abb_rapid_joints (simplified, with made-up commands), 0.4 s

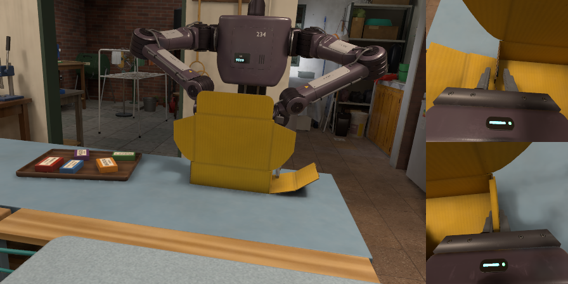R joints 83 32 -115 101 -51 -35 -27, 508 -115 825, 44 -1 -90, -1 -100 0, 9. L joints 77 42 -115 111 -30 -58 -45, 510 125 846, 69 0 -73, 0 -100 0, 29. Torso joints 756. Base. Camera 1495 118 1200, -95 -17 -26, -20 98 6
T_ROB_R: MoveAbsJ [82.7,32.1,-114.6,100.7,-51.4,-35.2,-27.1], v10, fine, tool0;
T_ROB_R: g_MoveTo 9.5;
T_ROB_L: MoveAbsJ [76.6,41.7,-114.8,110.8,-29.7,-57.6,-45.1], v10, fine, tool0;
T_ROB_L: g_MoveTo 29.0;
Set_torso [756.3];
Set_base [0.0,0.0,0.0];

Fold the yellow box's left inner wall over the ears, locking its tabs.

T_ROB_R: MoveAbsJ [81.3,31.4,-115.9,99.6,-48.3,-37.7,-28.0], v20, fine, tool0;
T_ROB_R: g_MoveTo 7.9;
T_ROB_L: MoveAbsJ [76.9,42.3,-114.2,111.3,-30.5,-56.9,-45.0], v10, fine, tool0;
T_ROB_L: g_MoveTo 34.2;
Set_base [0.1,-0.1,0.0];
